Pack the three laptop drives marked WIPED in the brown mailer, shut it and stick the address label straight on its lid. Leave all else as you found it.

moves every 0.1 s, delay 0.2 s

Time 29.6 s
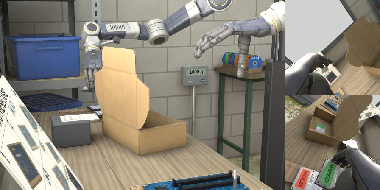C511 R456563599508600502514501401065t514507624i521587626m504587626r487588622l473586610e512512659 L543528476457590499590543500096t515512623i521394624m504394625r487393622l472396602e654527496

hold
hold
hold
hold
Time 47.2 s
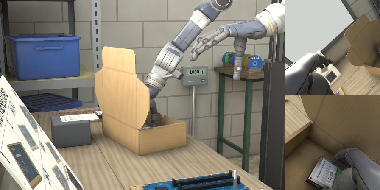C511 R498585535504600493413500450065t515506624i521586625m504587625r487586622l473583609e527536631 L543528475458591499591542500096t515512623i521394624m504394625r487393622l472396602e653527496

Rt500497500i500503500m500503500r500504500
Rt500496500i500504500m500504500r500505500l500504500
Rt500493500i500508500m500508500r500508500l500510498
Rt500495500
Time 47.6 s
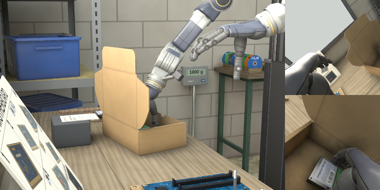C511 R498585535504600493413500450073t515502624i521590625m504590625r487591622l473587609e527536631 L543528475458591500591542500096t515512623i521394624m504394625r487393622l472396602e653527496

Rl500506498
Rl500503499
hold
hold
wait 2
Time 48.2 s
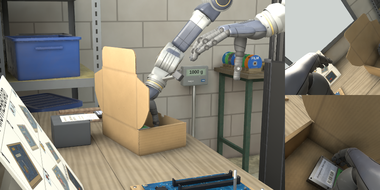C511 R498585535504600493413500450084t515497624i521596625m504596625r487596622l473597606e527536631 L543528475458591500591542500096t515512623i521394624m504394625r487393622l472396602e653527496

hold
R500498501
hold
R500497501
R500497502
R500497502
hold
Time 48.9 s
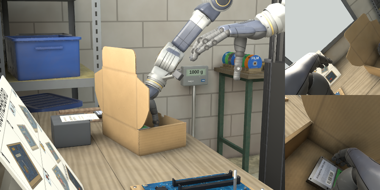C511 R498584535504600493413500450084t515497624i521596625m504597625r487596622l473597606e527536631 L543528475458591500591542500096t515512623i521394624m504394625r487393622l472396602e653527496

hold
R501500501
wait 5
R500491501 L499502505501503499500
R500480501 L497505509501507497500
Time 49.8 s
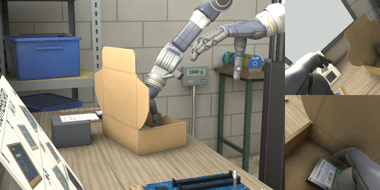C511 R498584535504600493413500450084t515497624i521596625m504597625r487596622l473597606e527536631 L543528475458591500591542500096t515512623i521394624m504394625r487393622l472396602e653527496

R499466500 L495508512502511496500
R499456499t500504500i500495500m500496500r500497500l500497501e485486495 L494510513503513496500
R501450500500500502500t500512500i500488500m500488500r500489500l500490503e483483493 L493510514503513495500
R503448501500500505500t500508500i500493500m500493500r500494500l500492503e485483492 L493511515503513495500
